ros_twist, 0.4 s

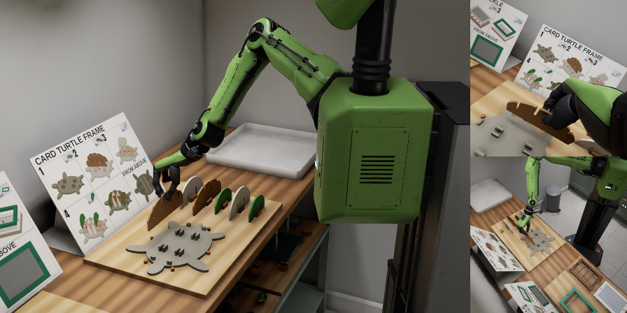R 483 -439 142, 11 14 -99, 92 -38 5, 1, tips 15 38 124, 24 54 125, 6 53 125, -10 42 56. Base. Camera 272 973 872, 1 -92 -40, -100 -1 0

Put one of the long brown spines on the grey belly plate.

twist: {linear: {x: -0.036, y: 0.104, z: -0.009}, angular: {x: -0.02, y: 0.02, z: 0.01}}
gripper: {position: 0.000}
thumb: {thumb_x: 0.000, thumb_y: 0.000, thumb_z: 0.000}
index: {index_x: 0.000, index_y: 0.000, index_z: 0.000}
middle: {middle_x: 0.000, middle_y: 0.000, middle_z: 0.000}
ring: {ring_x: 0.000, ring_y: 0.000, ring_z: 0.000}
cmd_vel: {linear: {x: 0.000, y: 0.000}, angular: {z: 0.000}}
